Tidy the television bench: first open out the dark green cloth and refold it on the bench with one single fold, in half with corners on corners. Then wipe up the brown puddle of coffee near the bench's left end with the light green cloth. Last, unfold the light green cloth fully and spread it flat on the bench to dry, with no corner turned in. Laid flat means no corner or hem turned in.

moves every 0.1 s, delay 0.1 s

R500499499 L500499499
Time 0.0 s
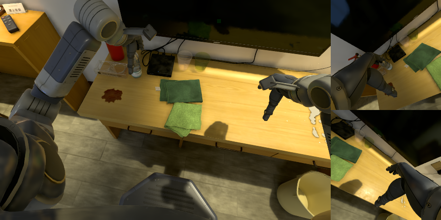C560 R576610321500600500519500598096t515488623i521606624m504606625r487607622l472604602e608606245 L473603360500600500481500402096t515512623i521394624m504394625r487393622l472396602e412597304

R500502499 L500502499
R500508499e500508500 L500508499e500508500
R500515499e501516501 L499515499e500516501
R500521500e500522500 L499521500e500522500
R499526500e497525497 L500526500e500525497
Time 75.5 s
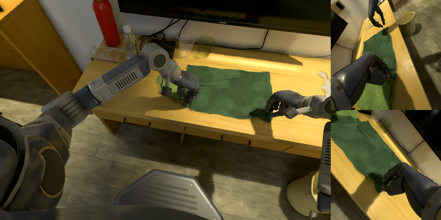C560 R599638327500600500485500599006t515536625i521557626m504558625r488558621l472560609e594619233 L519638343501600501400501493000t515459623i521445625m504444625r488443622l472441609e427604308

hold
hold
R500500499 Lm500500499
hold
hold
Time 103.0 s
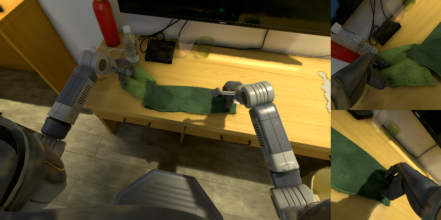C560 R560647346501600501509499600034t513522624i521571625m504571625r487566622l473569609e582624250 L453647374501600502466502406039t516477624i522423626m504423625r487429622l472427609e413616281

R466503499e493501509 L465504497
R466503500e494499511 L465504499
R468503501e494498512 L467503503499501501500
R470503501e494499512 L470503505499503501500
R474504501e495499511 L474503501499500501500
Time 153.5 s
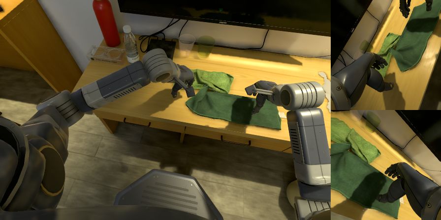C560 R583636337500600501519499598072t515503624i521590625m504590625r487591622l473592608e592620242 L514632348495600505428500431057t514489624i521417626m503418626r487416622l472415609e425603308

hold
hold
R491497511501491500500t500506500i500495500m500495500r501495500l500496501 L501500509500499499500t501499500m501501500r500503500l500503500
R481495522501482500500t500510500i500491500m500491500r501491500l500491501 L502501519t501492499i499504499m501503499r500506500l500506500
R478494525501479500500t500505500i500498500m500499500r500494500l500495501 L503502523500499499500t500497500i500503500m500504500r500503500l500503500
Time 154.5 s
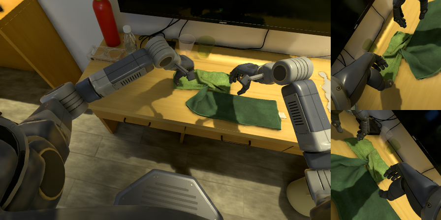C560 R568632355500600503470497595041t515519624i521575625m504576625r488577622l473579610e599610258 L516634364498600504430501429041t515481624i521425625m504426625r487426622l472425609e428599312

R478499524502479500500t501514497i500493499m500497499r500494500l500494500e500482528 L502502523500499498500t500496500i500505500m500505500r500506500l500505500
R478501524502480500500t500504500i500495500m500493500r500495500l500496500 L502501522t500493500i500505500m500505500r500506500l500505500
R479502524502480500500m500489500r500494500l500495500 L502501522500499499500t500496500i500505500m500505500l500505500
R479502525502479500500t499503501i500496500m500489500r500494500l500495500 L503502522500498498500t500493500i500505500m500505500r500506500l500505500
R479503524503479500500t500503500i500495500m500495500r500494500l500495500 L502502523t500496500i500505500m500505500l500505500
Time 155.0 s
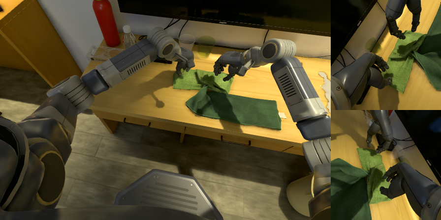C560 R556633369498600505435495576024t515527624i521567625m504565625r488566622l473570610e598601274 L518635377501600502431502428025t515474624i521433625m504434625r487435622l472433609e433597315

R480503522503481500500t500504500i500495500m500496500r500495500l500495500 L502501521500499499500t500496500i500505500m500504500
R488501513502488500500t500503500i500495500l500495500 L501500512t500496500i500504500
R496499504t500501500i500499500m500499500 Lt500492498i500504499m500502499e500497502
Rt501509497i500495498m500497499 Lt500498500i500501500m500501500
Rt500502500i500499500m500500501 L500499499t500495498i500503499m500502499
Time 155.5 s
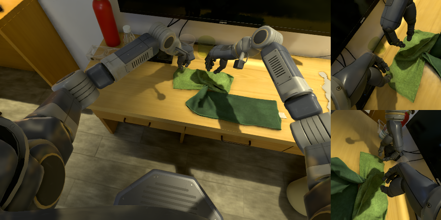C560 R549634377497600507419493559012t515533624i521561625m504560625r488560622l473562610e591595286 L519636384502600502432503427011t515465623i521440625m504439625r487439622l472437609e437594318

R499500499500499501500t500501500i500499500m501500500 L500500499t500502500i500499500m500499500
R491502499503495504500t499497501i500502501m500502500r500501500l500501500 L500504499t500502501m500499500
R482503500506491508500t500496501i500504501m500504500r500503500l500503500 L500509499
R478504500507489510500t500491500i500508500m500508500r500507500l500507500 L500511499
R478505500507489510500t500495500i500504500m500504500r500504500l500504500 L500511499
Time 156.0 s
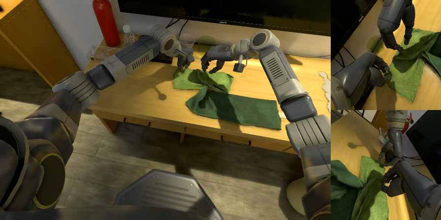C560 R544634377488598512415483550014t515533624i521562626m504562625r488562622l473564610e589597286 L519639384502600502432503427013t515467624i521439625m504439625r487439622l472437609e437594317

R483506500506491509500t500493500i500507500m500507500r500507500l500507500 L500510499
R488507500504493506500 L500509500
R494510499502496503500t500496500 L499508500
R497511499i500501500m500501500 L499508499
R500511499 L500507499
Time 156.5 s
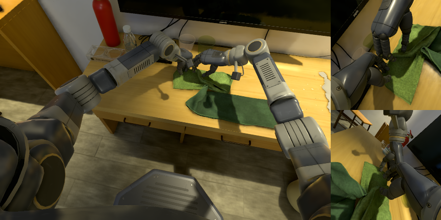C560 R536639377474595517412469537031t515524624i521570626m504570625r488571622l473572610e583600286 L519644384502600502432503427013t515467624i521439625m504439625r487439622l472437609e438597316

R501511499 L500507499
R501512499 L500507499
R501511500 L500507499
R505506500e501497502 L500505499
R510502500
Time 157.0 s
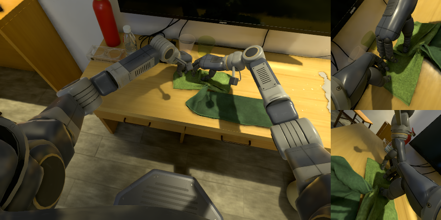C560 R537645378474595517412469537030t515525624i521570626m504570625r488571622l473572610e581602286 L519647385502600503432503427013t515467624i521439625m504439625r487439622l472437609e439598316

R513502500t499498501 Lm500500501
R513502500 L499505499i500500501
R513502500t499495501
R513501500t498493501
R513501500t498492501
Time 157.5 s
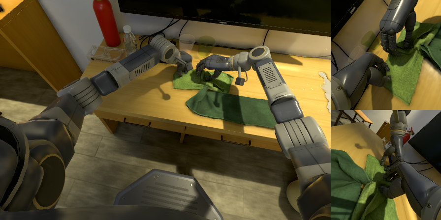C560 R543645378474595518412469537026t516529624i521570626m504570625r488571622l473572610e583600287 L519647385502600502432503427013t515467624i521440626m504440625r487439622l472437609e439598316

R513502501t498491502 Lt500499500
R513502501t498491502 Lm499500500
R513502501t498490502
R514503501t498489501 L500505499500500500500
R514503501t498488501 Li500500499
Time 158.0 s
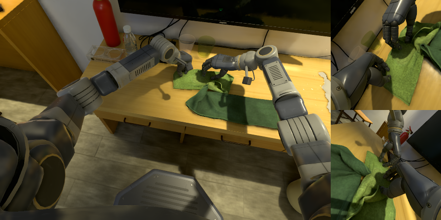C560 R549645379474595518412469537027t516528624i521570626m504570625r488571622l473572610e584599288 L519647385502600503432504427012t515467624i521440626m503440625r487439622l472437609e439598316

R514503501t497487501 L499505499t499500500
R514502500t497485501
R510503500t496483502 Lt498502500m501499500
Rt497486501
Lt498502501
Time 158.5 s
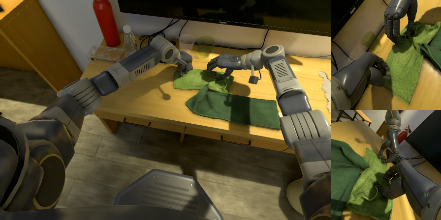C560 R554645380474595518412469537031t515525624i521570626m504570625r488571622l473572610e585596289 L519647385503600503432504427011t516465624i521440625m504440625r487439622l472437609e439598316

Rt497487501 Lt498503501i500500501m500498501
R503504499 Lt499499500i500500501m500500501r500505500l500505500
R507504500t498488501 Lt500494498i500503499m500502499r500506500l500506500
R512504500 Lt500495499
R514504501 Lt499498500m500502500
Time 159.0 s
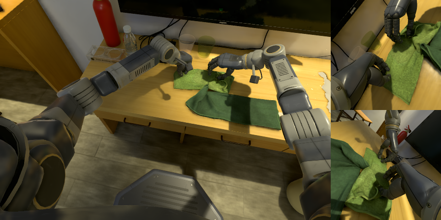C560 R556645380474595518412469537032t515523624i521570626m504570625r488571622l473572610e585595290 L519647385503600503432504427007t516463623i521441625m504441625r487444622l472442609e439598316

R515504501 Lt499500500i499500500l500501500
R515504501 Lt499502500i500499500
R514504500 Lr500501500
R514503500 Lt499502501
R513503500 Lt499502501i500500501m500499500
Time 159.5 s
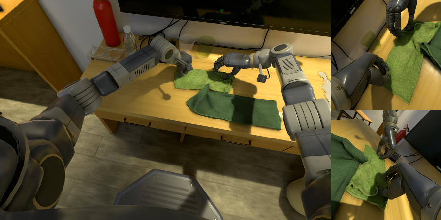C560 R563645382474595518412469537031t516524624i521570626m504570625r488571622l473572610e584590294 L519647385503600503432504427007t516463623i521440625m504442625r487445622l472443609e439599316

R510503499
R505503497
R503502497
Rt499492501
R501502498t499493501 Ll500501500
